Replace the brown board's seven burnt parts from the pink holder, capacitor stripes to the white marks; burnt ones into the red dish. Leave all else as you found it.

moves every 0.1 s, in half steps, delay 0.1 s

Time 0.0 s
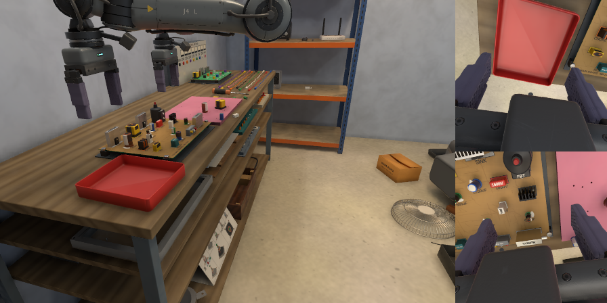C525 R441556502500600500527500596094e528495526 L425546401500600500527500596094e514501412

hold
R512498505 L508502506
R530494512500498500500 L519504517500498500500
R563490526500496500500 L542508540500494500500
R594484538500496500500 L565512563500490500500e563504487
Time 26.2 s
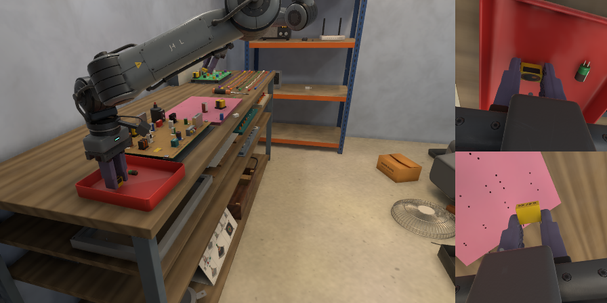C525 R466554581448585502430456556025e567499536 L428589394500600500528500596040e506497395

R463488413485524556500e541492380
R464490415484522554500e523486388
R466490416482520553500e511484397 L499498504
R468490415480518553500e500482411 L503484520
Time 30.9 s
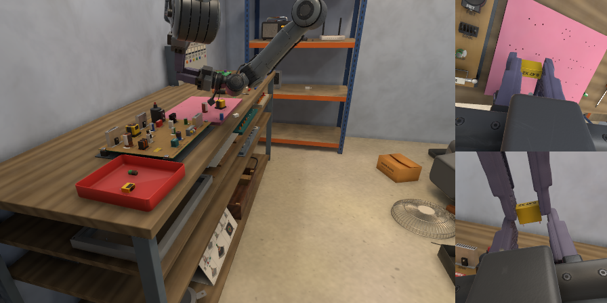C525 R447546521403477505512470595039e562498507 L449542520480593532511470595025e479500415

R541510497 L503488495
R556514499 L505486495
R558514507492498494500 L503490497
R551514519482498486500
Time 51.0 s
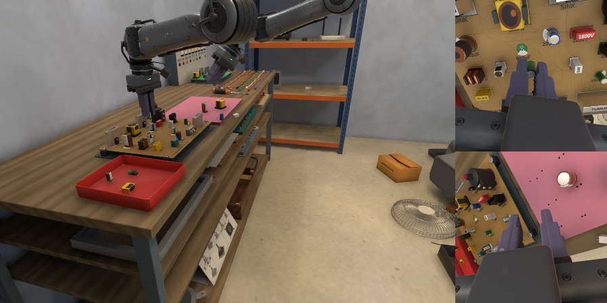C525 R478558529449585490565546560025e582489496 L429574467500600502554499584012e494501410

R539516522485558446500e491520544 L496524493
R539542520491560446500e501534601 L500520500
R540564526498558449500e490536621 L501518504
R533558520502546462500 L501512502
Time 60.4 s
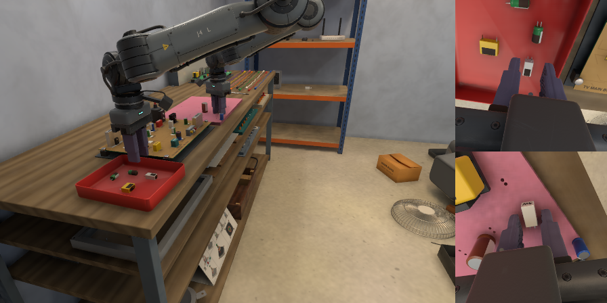C525 R483590530500600500574500433026e561499509 L439577408500600500529500596028e520496403

L500494500
R500500500
L500500500
R500500500500500500474
R500500500
hold
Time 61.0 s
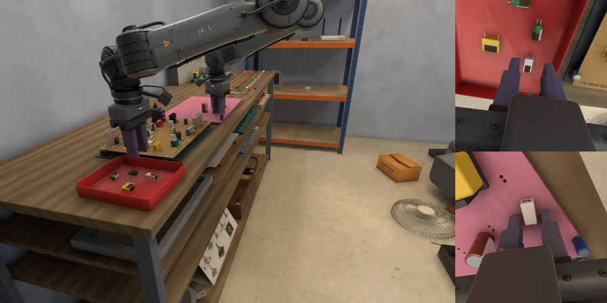C525 R483590530500600500574500433026e561499509 L438576408500600500529500596028e520496404

hold
hold
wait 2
R500496500
R500492500
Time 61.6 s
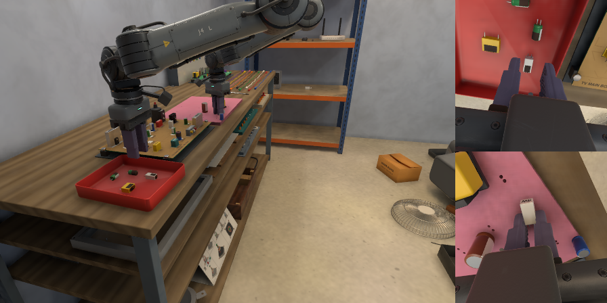C525 R483590530500600500574500433013e561499509 L438576408500600500529500596028e520496404

R500486500
R500480500
R500482500
R500490500
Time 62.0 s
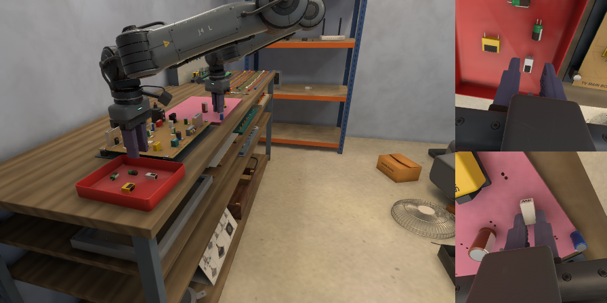C525 R483586530500600500574500433013e563499511 L438576408500600500529500596028e520496404

R500496500
hold
R500500500
hold
R498498501501498502500
R494486500502492508500
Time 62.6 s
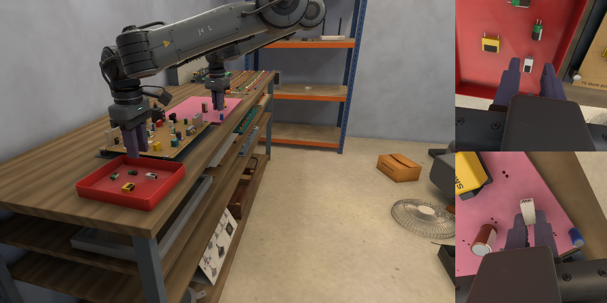C525 R483585530500600500575500433013e563499511 L438576408500600500529500596028e520496404

R489470499502480514500e531494500
R481444497505462526500e553488496
R472422495510448537500e567482488
R467410493516442541500e568478489
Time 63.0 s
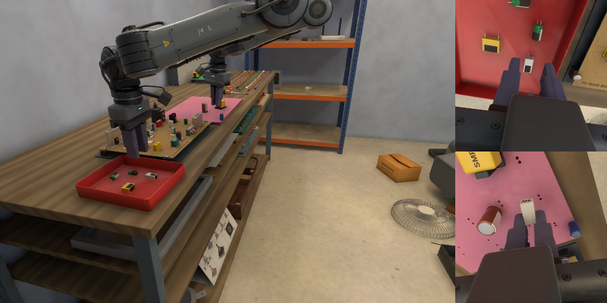C525 R480576530485599502586514451013e574496510 L438576408500600500529500596028e520496404

R463408494520440542500e565476501 L501496504
R463418494524442543500e561478518 L502484522501498502500
R465432495529444544500 L505466546501496504500
R467458495535448542500 L510438580505496509500
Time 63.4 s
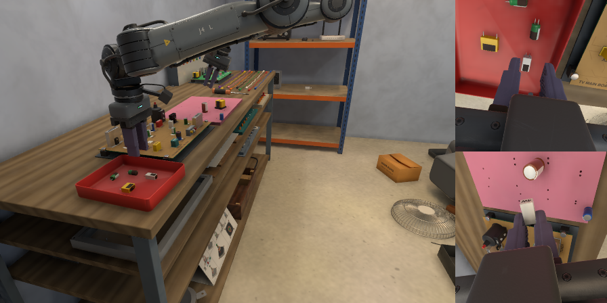C525 R472557528453588503588547497013e587492515 L439574411499600501528500596028e523496407

R465480493538450541500 L510414611506494513500
R467490493542452540500 L511404622506494515500
R467492493547456541500 L510402624507494517500
R469492492551462542500 L514402625508494514500
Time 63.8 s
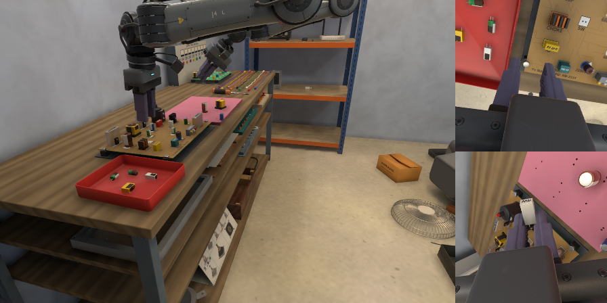C525 R464552526426568504562565545013e592490527 L441554436488599504524499597028e529492403

R469492492553466541500 L516406626510494512500e454512463
R470490496557470540500 L516428631511494509500e431522484
R470488496559474540500 L513452629512496505500e416526498
R471488492561480539500 L515476627515496502500e414524512
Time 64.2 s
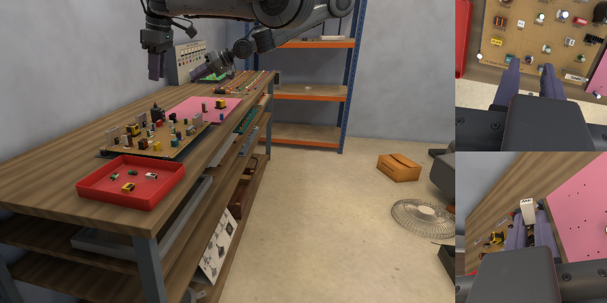C525 R458550525408539505526551582013e589492533 L444536464479597510520494598028e514496397

R473488493563484539500 L517494628516496500500e414522526
R473488493563490539500 L517502628518496497500e425518544
R474488495563494539500 L518502630519496495500e439516558
R475488492563500539500 L519500630519496495500e441512564
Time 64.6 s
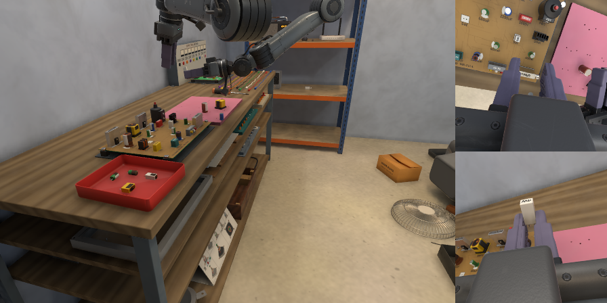C525 R451548523400506506507511599013e579496534 L447534492479595521516482597028e497501405

R479488491560504537500 L518500624517496495500e441506562
R483490492545504527500 L511500592512498497500
R491494496528504517500 L506502560508498498500
R498498499513502509500 L504502530
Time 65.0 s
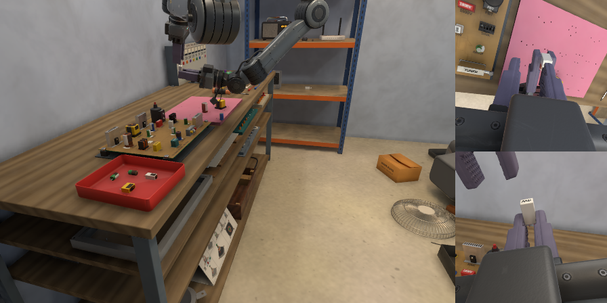C525 R447545522402479505511474596013e567500531 L450534515481593530513472595028e486501416

hold
hold
hold
L501508502502500501500
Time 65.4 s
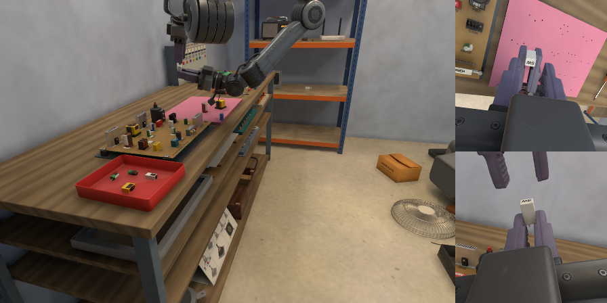C525 R447545521403477505512471595013e566500530 L451534517481593531512471595028e486501417

L501516504
L498526507
L493532512
L494528510
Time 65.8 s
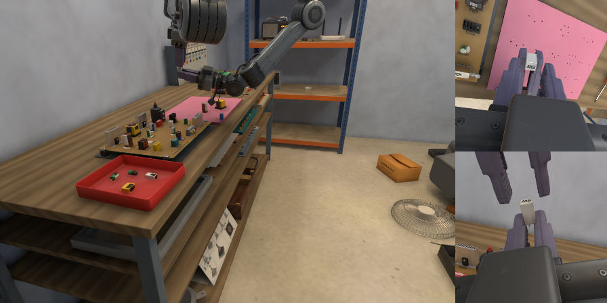C525 R447545521403477505512471595013e567500530 L450540519480593532513470595028e481501415

L496518507502500499472
hold
L500502500
hold
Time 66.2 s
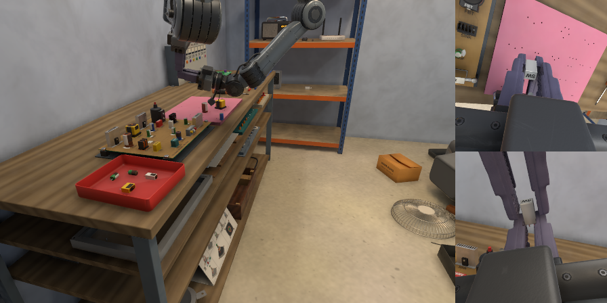C525 R447545521403477505512471595013e567500530 L449542520481592533512469594014e479500415

hold
hold
R500500500500500500514
hold
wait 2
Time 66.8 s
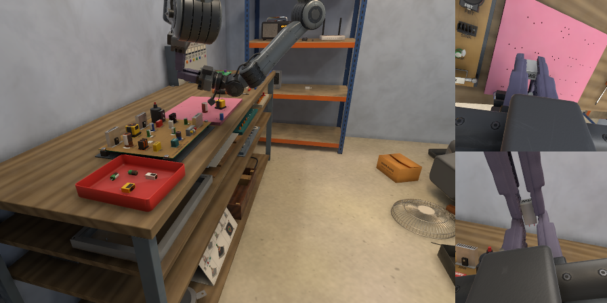C525 R447545521403477505512471595027e567500530 L449542520481592533512469594013e479500415

hold
R506502500 L502496499
R515504500 L501492498
R531506498 L503488497
R543510496 L503486497
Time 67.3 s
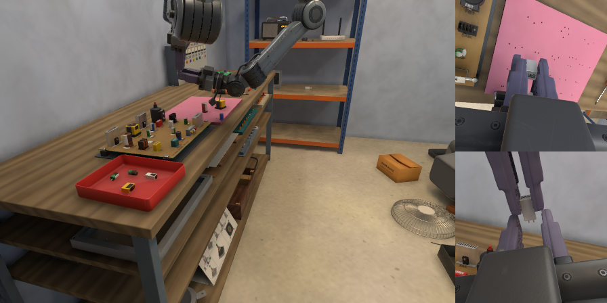C525 R449546521403477505512471595027e569499530 L450541519481592533512469594013e480501415

R549512497
R548512499503502495500 L499498498
R535514505511504480500 L498500492498500501500
R520514511517506464500 L494500479496500499500
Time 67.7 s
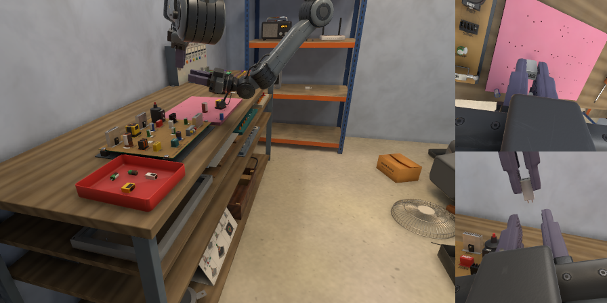C525 R460549521402481506512468594027e577497532 L450539519481593533513469594013e481501415

R509514518523506450500 L483500447491504496500
R503516520531506439500 L473504410486508494500
R502516520532504435500 L469520388481510493500
R504516522530500436500 L466540379479510493500
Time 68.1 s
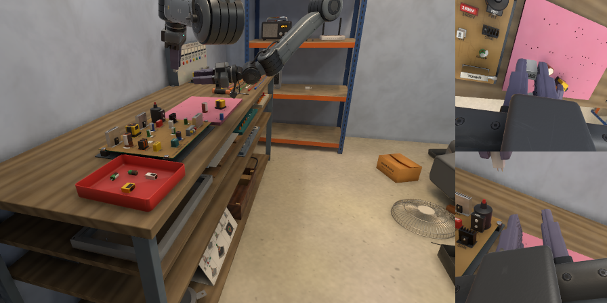C525 R461552525402519510499447585027e586492542 L446540504486595526515476596013e499501414

R504516522528496436500 L464562377479510493500
R506516521524492435500 L464580377479510493500
R508514521520486436500 L462588378479510491500
R510514520516484437500 L463586382481510491500
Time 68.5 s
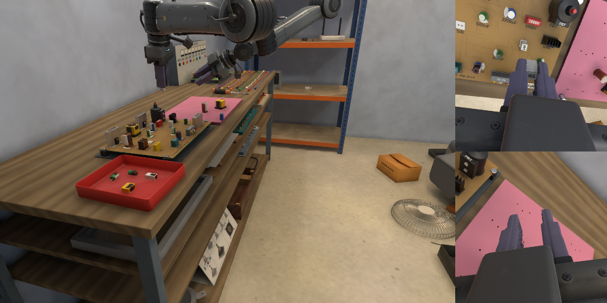C525 R463555530421560514466439572027e584491549 L438555477493599512522490597013e506500411

R512512520511480437500 L469584395483510492500e466500466
R511510516508476438500 L473580410486508494500
R509510518502476439500e459530441 L483562447493504496500
R514514519498474440500e449542377 L495542483
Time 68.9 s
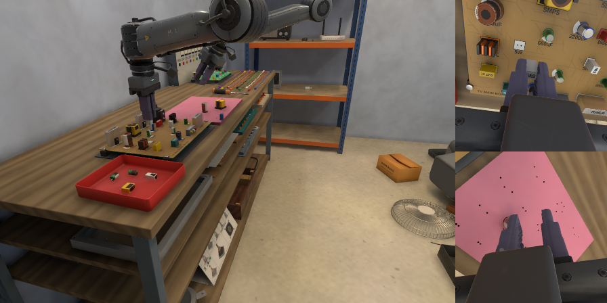C525 R464557534455589510430458557027e575495547 L432574455500600501528499596013e499500403

R521532517494474441500 L501530496498500501500
R515544517491476446500 L500522500
R510538512493482460500 L499514504
R505526505496488478500 L501510502
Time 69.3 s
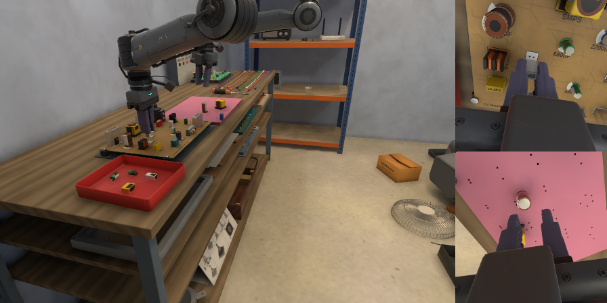C525 R467564538493600501410493542027e559501527 L432580454500600500529500596013e495500400

R504514501499494490500 L504506501
R502504499
hold
hold
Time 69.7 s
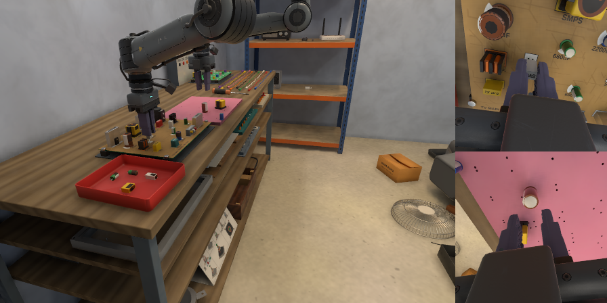C525 R468566538500600501408500539027e556501527 L432581454500600500528500596013e494500399

L500502500
L500504500499500498500
L498508501
L498508501
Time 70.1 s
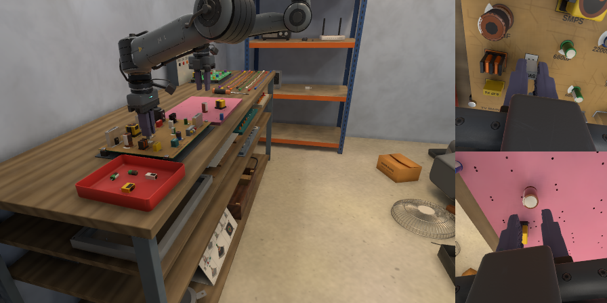C525 R468566538500600501408500539027e556501527 L432582454501600500528500596013e494500400

L500506500
L500506500
L500504500
hold
